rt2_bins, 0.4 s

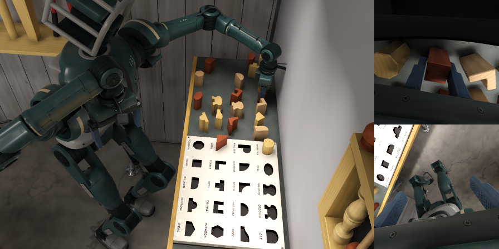R 290 -218 367, 0 0 -100, -35 -94 0, 110. L 467 472 49, 1 0 -100, 25 -97 0, 36. Base. Camera 783 -690 1124, -34 58 -74, 86 51 1

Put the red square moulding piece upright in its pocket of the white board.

0 128 128 128 128 128 128 0 128 128 129 128 128 128 211 128 128 128
